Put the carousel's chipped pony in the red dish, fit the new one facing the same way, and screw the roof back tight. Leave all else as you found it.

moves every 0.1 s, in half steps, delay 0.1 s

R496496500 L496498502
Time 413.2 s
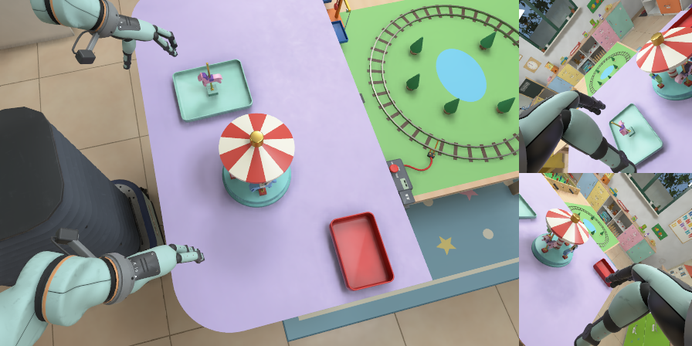C569 R468660273500600500593500537081t513490603i518589604m503590605e395598213 L449663377500600500407500463081t513510603i518411604m503410605e395623437

B505500495
L498496500 B518500483
B531499471
B538499464
R514504505 B537499465
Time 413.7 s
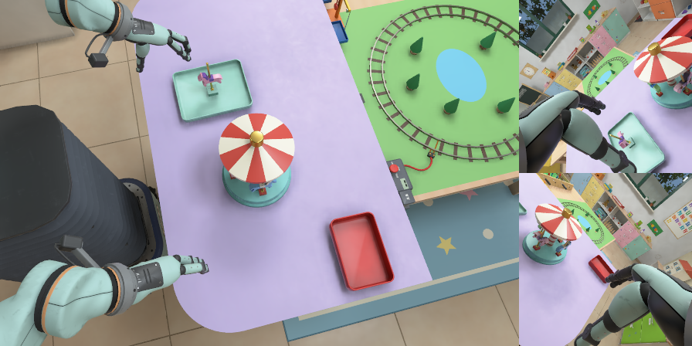C569 R471659268501600500595499531081t513490603i518589604m503590605e397598213 L459662374500600500405500469081t513510603i518411604m503410605e407624436

L502500502 B527499475
B512500489
hold
hold
hold
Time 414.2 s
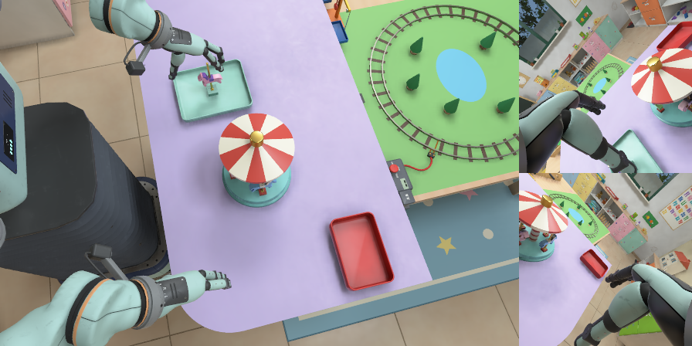C569 R477660264500600500597500525081t513490603i518589604m503590605e397597214 L472663370500600500403500475081t513510603i518411604m503410605e426623436

hold
hold
hold
hold
hold
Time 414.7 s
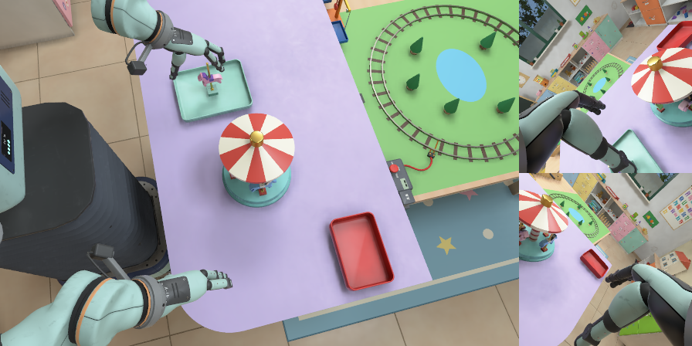C569 R479660264499600500597501525081t513490603i518589604m503590605e399598213 L473664370499600500403499475081t513510603i518411604m503410605e426624435

hold
R509506505505498495500t500503501i500497501m500497500 L500492500500508500500
R524520511513498492500t500509501i500491501m500491500 L508486499500518500500
R539540523517496490500t500512501i500489501m500488500 L517468494500526500500
R549556536519496488500t500512500i500488500m500488500 L522448485500532500500
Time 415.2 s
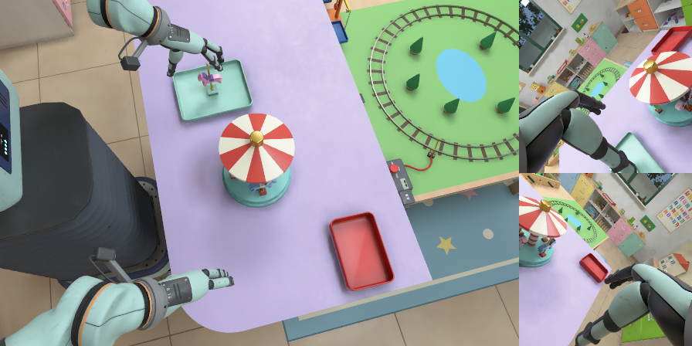C569 R482663266504600506596495526076t513495605i518583606m503584605e400599213 L473661370500600500401500484081t513510603i518411604m503410605e425624436

R548564545516496486500t500511500i500490500m500488500 L532436478500536500500
R541568551514496486500t500511500i500489500m500488500 L539432471500536500500
R531568557515498488500t500513500i500489500m500488500 L544440464498536498500
R522570562517498488500t500512500i500489500m500488500 L547454460498536498500
R508570567517496488500t500511500i500490500m500490500 L549474456500536498500
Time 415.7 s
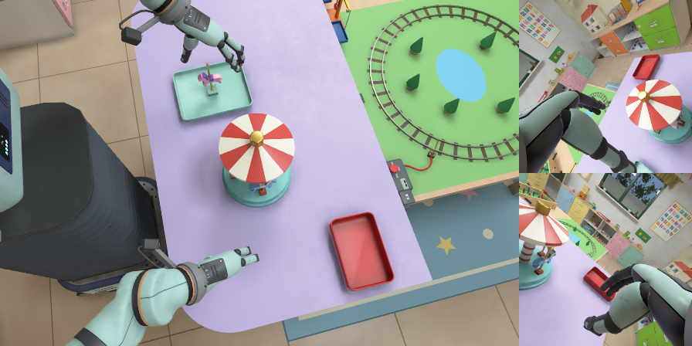C569 R494682279513597522594481528041t513513605i518566606m503566605e419617210 L484645361499600500402499518081t513510603i518411604m503410605e429624431

R497568571515496488500t500507499i500494499m500497499 L548492452500536498500
R482564571515498488500t500499500i500497500m500498500 L546516452500534498500e529544442
R471560572517498488500t500502500i500498500m500498500 L543534452498534498500e525552444
R461556573519496488500t501512497i500491498m500495499 L537552453498536496500
R456552568518496486500t500501500i500499500m500498500 L531564456500536496500
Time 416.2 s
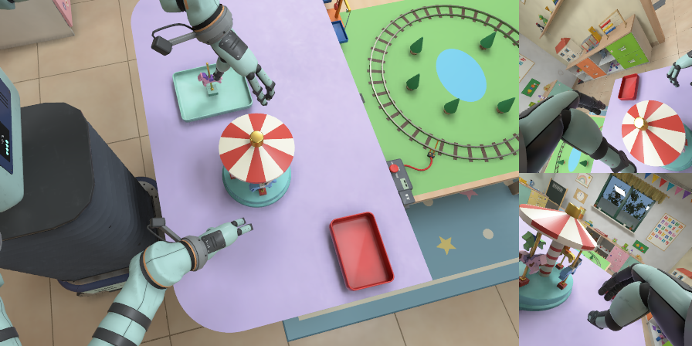C569 R491701299522590536591467527026t513520604i518558605m503558605e430644212 L498648348499600500413499550081t513510603i518411604m503410605e436631416

R466540553518496486500t501508498i500495499m500497499 L524568465500536498500
R480526535515496490500t499495501i500504501m500501501 L515566472500534498500
R492512517507498495500t500497501 L508548483500528498500
R497502506 L503526494498520498500
L498510500
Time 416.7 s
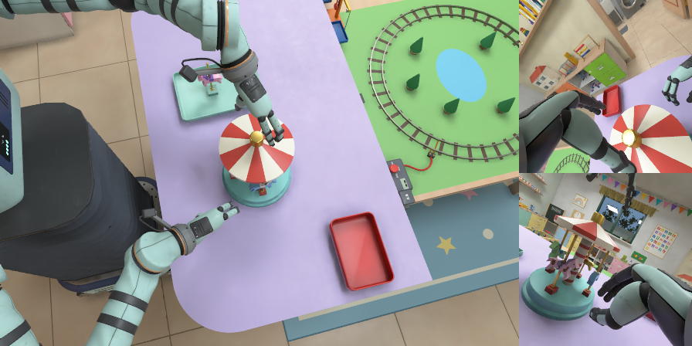C569 R486709309528583548587457524021t513523604i518556605m503557605e426667215 L504664340500600500432500574081t513510603i518411604m503410605e439643406

hold
hold
hold
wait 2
R496494502 L496494502
hold
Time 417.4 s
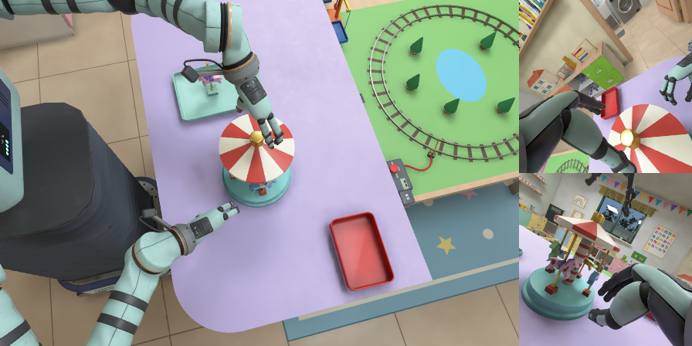C569 R486709309528583548587457524023t513522605i518557605m503557605e426667215 L504665340500600499434501575081t513510603i518411604m503410605e439645406

R498494502
L496496502502502500500
hold
R498498502 L496496500500500500500
R504508514
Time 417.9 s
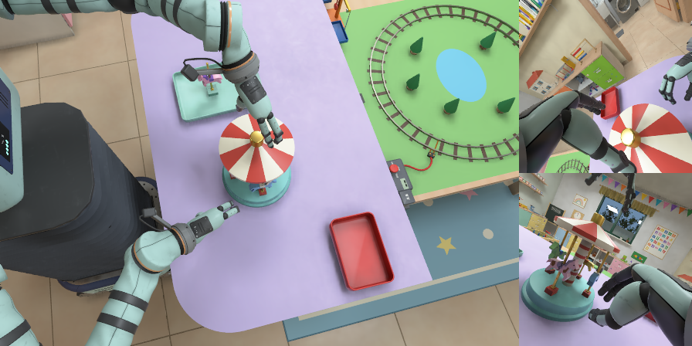C569 R486709310528583548587457525023t513522605i518557605m503557605e427667215 L504665340500600500434500575081t513510603i518411604m503410605e439644406

R513520527502500500500e517528524
R521532538e522540536
R525538543e523546543 L498500502
R523538541e520544546 L498516502
R521534538e515538542 L498534502
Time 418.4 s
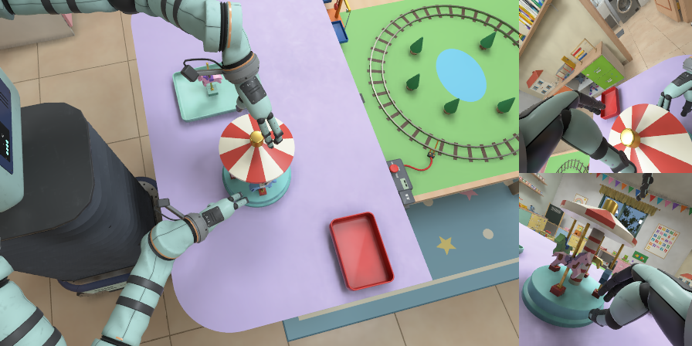C569 R491717318528583548587456524023t513522605i518557605m503557605e431675223 L504666340500600500434500575081t513510603i518411604m503410605e439645406

R511526525e510528529 L498546500
R501520510e502518516 L498554500
R498516502e497512508 L498550500
R498514502e497510508 L498542500
R498510500e499508506 L496526502
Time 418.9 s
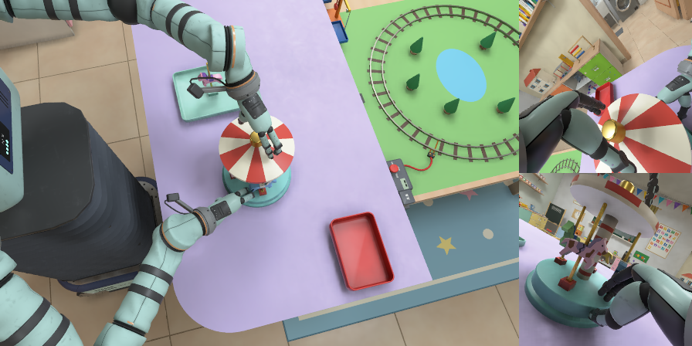C569 R494724323529583548586456524023t513522605i518557605m504557605e432682229 L504679340500600500434500575081t513510603i518411604m503410605e437652406

Re500506504 L498508502
R500508502
hold
Rm499498501
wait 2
R498510500
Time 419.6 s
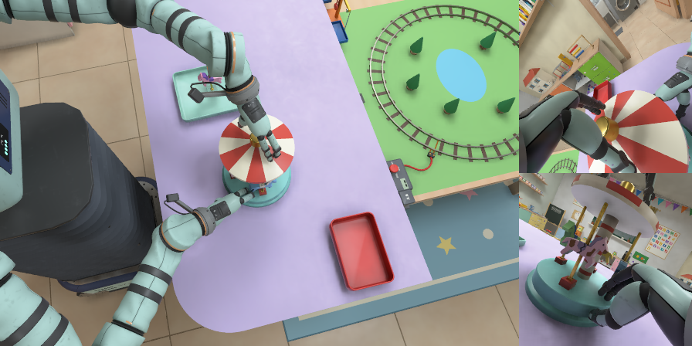C569 R494724323529582549586455524023t513522605i518557605m504558604e432683229 L504682340500600500434500575081t513510603i518411604m503410605e437655406

Rm499498502
hold
Rm499497502
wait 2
R500512502m500497501 L502510502
L504520501
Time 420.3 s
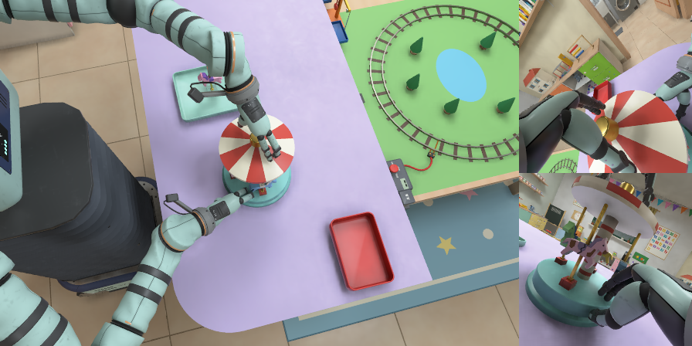C569 R493724322530582549586455524023t513522605i518557605m503558605e431683229 L504682340500600500434500575081t513510603i518411604m503410605e437655406

Rm500497501 L502520502
Rm499496501 L500516502500496500500
L500514504500476502500
L500514504500450502500m500502501
L502512504502434502500t502497501m499504501
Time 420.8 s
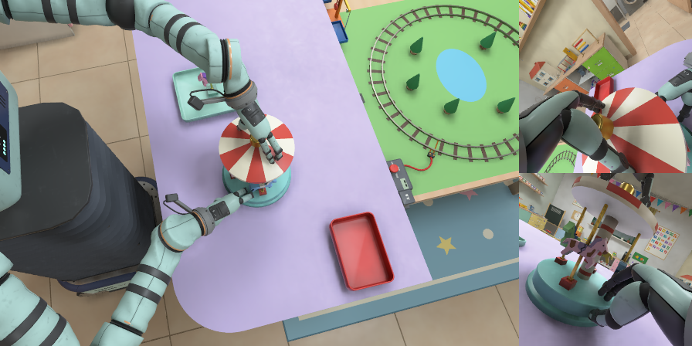C569 R493724322530582549586455524023t513522605i518557605m503558606e431683229 L504685340500600499425501567081t511513602i518409604m505407604e436657406

L502510504502424502500i499503501m498506502
R500514502m500495500 L500510504502418502500t504494502m498508502
L497508510500422502500i498505502m498509503
L484500532500450502500t504493503m498510503
R500514502 L467492556t504493503i498506503m497512503
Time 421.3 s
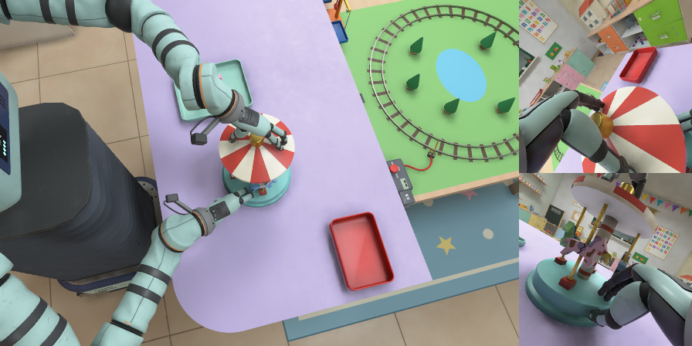C569 R493724322530582549586454524023t513522605i518557605m504558606e431683229 L503685341501600499400501506081t512512602i518407603m505404604e437655403

Rm499495500 L447494559t502496501m498512502
R498512502 L433498543500502504500t499501500i499507503m499509501
L429500511t498503499
Rm499496500 L431500478i501506502
L448500452502502504500m501499500
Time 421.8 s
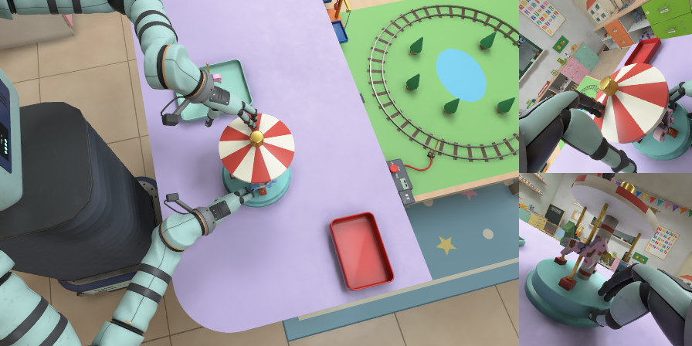C569 R494724323530582548586455524023t513522605i518557605m503557605e431683229 L488683350502600499400502503081t513509604i515411604m502417606e433658416

L470500435t500501500m501495499
L493502428500504504500m501494499
L511504428i502496499m502493499
R500514500 L535506441i501493498m502491500
Rm500494500 L557508459499504504500m503490500
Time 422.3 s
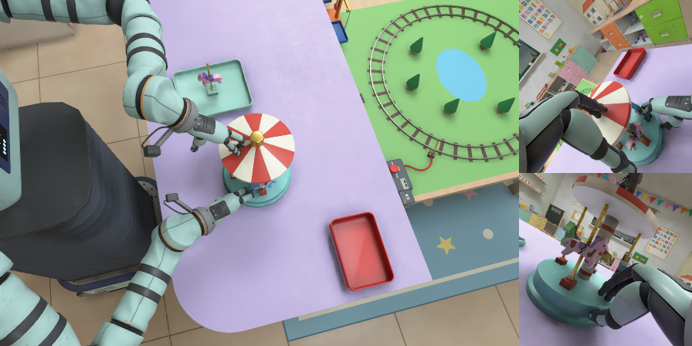C569 R493724323530582548586455524023t513522605i518557605m503558605e431683229 L484683333501600501400501505080t513510603i518417606m501419605e437655405

L571510491m503487500
L575512523498502502500m503483499
R502516502m500492499 L561514553498502502500m501477498
Rm500491499 L539514574498502502500m500483497
R500516502499502504500 L513504575m499495499
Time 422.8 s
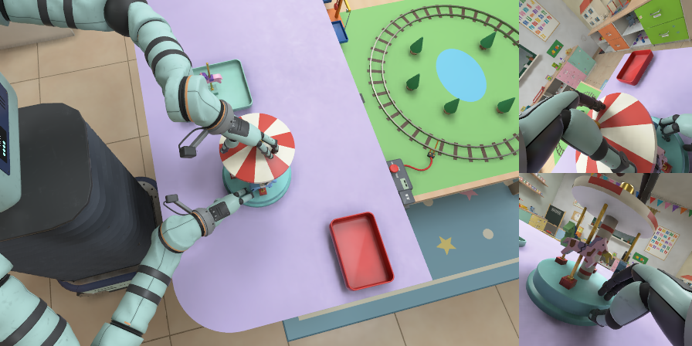C569 R493724322530582549586454524023t513522605i518557605m504558605e431683230 L500684336500600500400500508081t513511603i518410604m506403604e438654399

Rm499493500 L489500572500502502500m498502501
R498514500 L463498561500502502500m497508502
R498512502m499493500 L443498545i499505502m498510502
L431498516500502502500i499506502
L430498484i500506502
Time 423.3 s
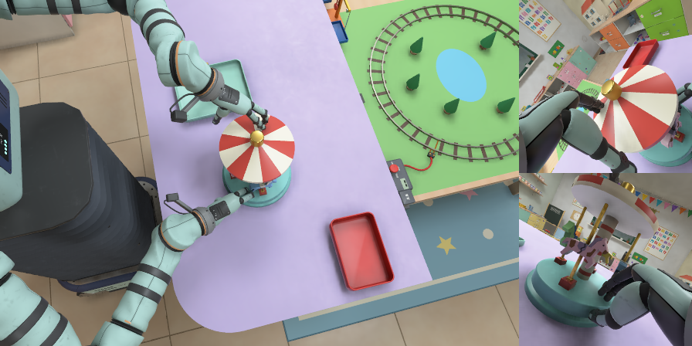C569 R494724323531582548586454524023t513522605i518557605m503557605e431684229 L492683352501600500400501509081t513511603i517408603m503408605e433657416

L446500456500502504500i501506502
L468500439
L487502431500504504500
R500514500 L507504429i501501501
Rm500492499 L535506439i500498500m502494500
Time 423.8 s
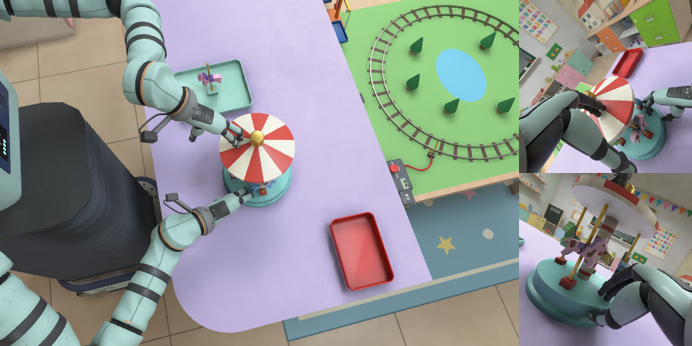C569 R493724323531582548586454523023t513522605i518557605m503558606e431684230 L483682338501600500401501511081t513510603i518414605m502416605e435656411

L557506457500502502500i500497499m502492500
L571508489500504502500m501488499
Rm499491498 L575510523m499488499
L559510551m498493500
L534504564498502500500m498499501
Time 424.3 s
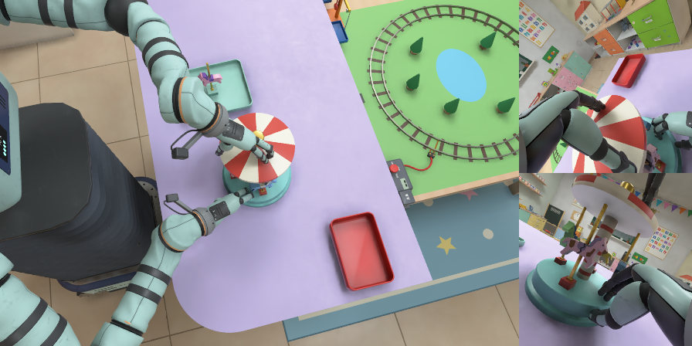C569 R494724322530582549586454524023t513522605i518557605m504558605e431684230 L498683333500600501401500513081t513511603i518411604m505404604e438654399

L513502571m498502501
R498512500 L495500573m498504501
L468498564500502502500i499504502m498505501
L446498549i499505502m500505501
L432498520i500506502
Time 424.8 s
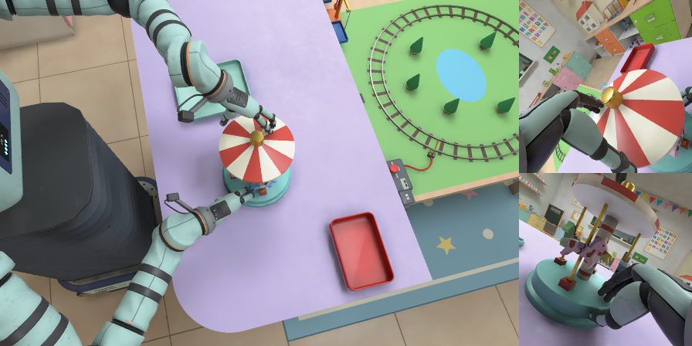C569 R494724323530582548586454524023t513522605i518557605m503557605e431683230 L497683351501600500401501515081t513511603i517407603m503407605e434656414

L428498489500502504500i500506502m501502500
R498512498m500493499 L445500460i501505502
L464502440500502504500
Rm500493499 L483502428500504504500
L503504427i502501500
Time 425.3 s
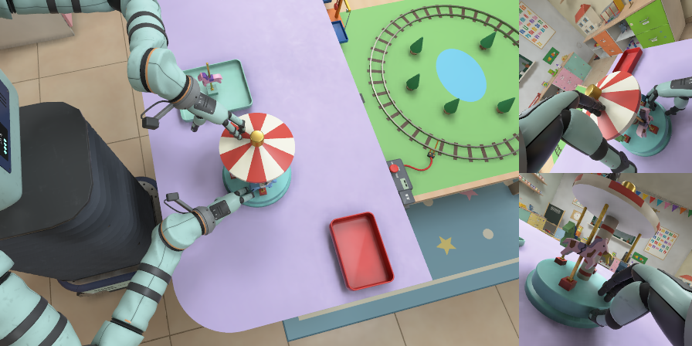C569 R494724323530582548586454524023t513522605i518557605m503557605e431683230 L483682343501600500401501516081t513510603i517413605m502415605e433657416

Rm500493499 L531506438500504502500i500498499m501493500
R498514500 L555506455i500497499m501490499
L571508485m500487499
L575510517500502502500m499486499
R500514502 L560508547i500498499m498492499
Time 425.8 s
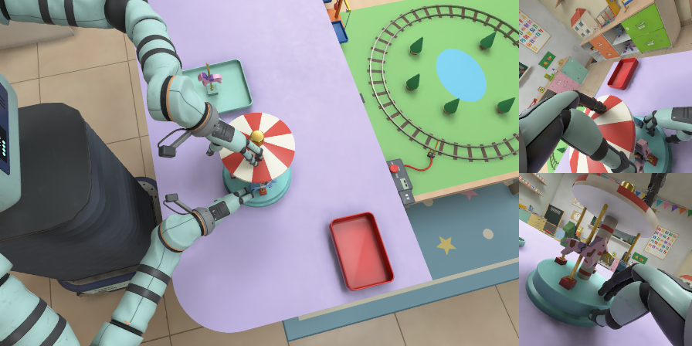C569 R493724322530582549586454524023t513522605i518557605m504558606e431684230 L494682331500600501402500519081t513511603i518412605m506407604e438654401

L538504562m497499500
L517502570498500500500m497502501
L499500573498502500500m498503501
R498512500 L472500568500502502500m500505501
Rm500492499 L448500553i499502501m501505501
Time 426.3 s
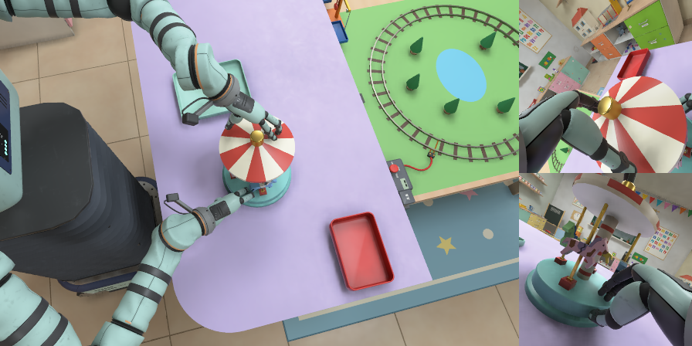C569 R494724323530582548586454524023t513522605i518557605m504557605e431684230 L500683348501600499402501521081t513511603i518409604m503405605e435655411

L432500524502502502500
L429500495i500502501
L441500465500502504500i501503501m500501500
L459500443
L479502430500504504500i502503501
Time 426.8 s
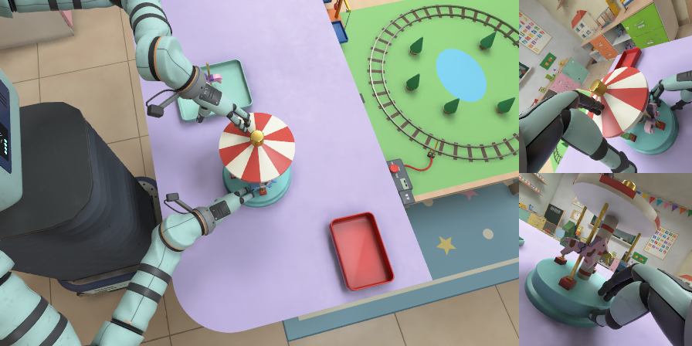C569 R494724323531582548586454524023t513522605i518557605m504557605e431684229 L484682348501600500402501522081t513510603i516410604m502412605e432657420

L499504428i502501501
L526504436i501499500m502493500
L552506449500504502500m502490500
L568508480i500499500m500487499
R500514502 L574510513t500498501i500501500m499490499
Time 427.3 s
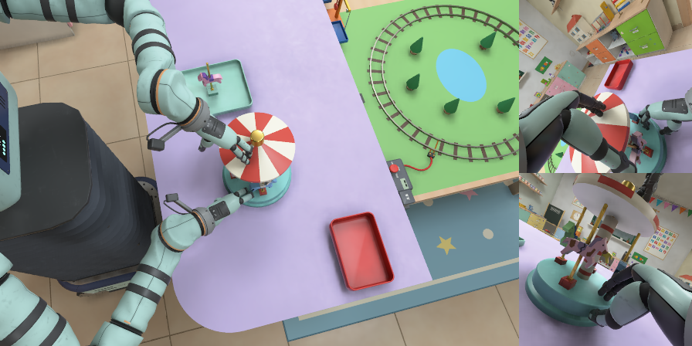C569 R493724322530582548586454523023t513522605i518557605m504558606e431684230 L489682331501600501403501525081t513511603i518412605m506414605e437655405

Rm499491498 L564508543498502502500
L547502555t500493501i500503500m498505501
L529488539t500489501i499507500m498512501
L516474516t500489501i499511501m499515501
R496512499m499492500 L510470503t500491500m500513500
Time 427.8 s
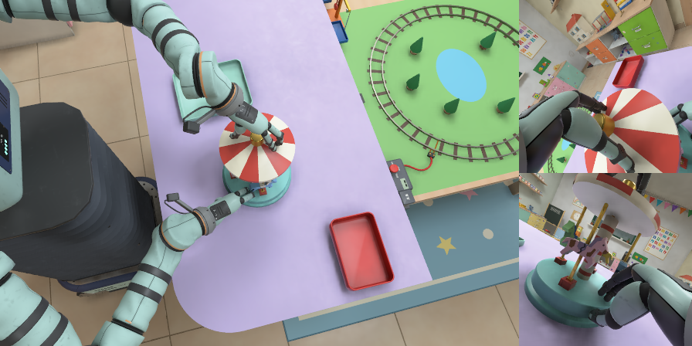C569 R494724323531582548586454524023t513522605i518557605m504557605e431684230 L503681340500600500404500526075t513503604i518418606m504413605e437653405

L508476499t500493500i500509499m500513500
R498512500 Li500509499m500512500
Lt499498498i500508499m500507500
L500498502t499494499m500505500
Lt500496500i500502500m500503500
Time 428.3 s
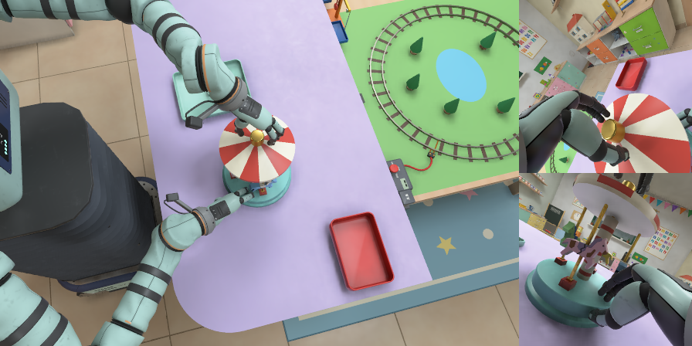C569 R494724323530582548586454524023t513522605i518557605m503557606e431684229 L504677340500600500403500526050t513494605i518432605m504431605e438650404

Lt500496500
Lt500497500i500504500
L500500500t501487498i500510499m500504499
L502500500t500497500i500501500m500501500
Rm500492498 Lt500501500i500497500
Li500494501m500498501
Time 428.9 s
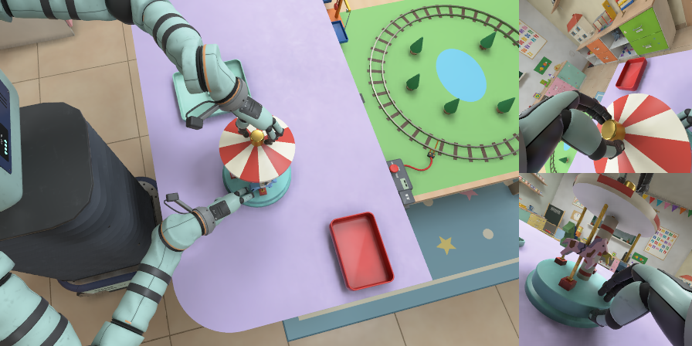C569 R494724323530582548586454524023t513522605i518557605m503557606e431684229 L504677340500600500403500526033t513483604i518439605m504435605e438650404

hold
Rm500493499
Lt500506500i500495500m500495500
hold
hold
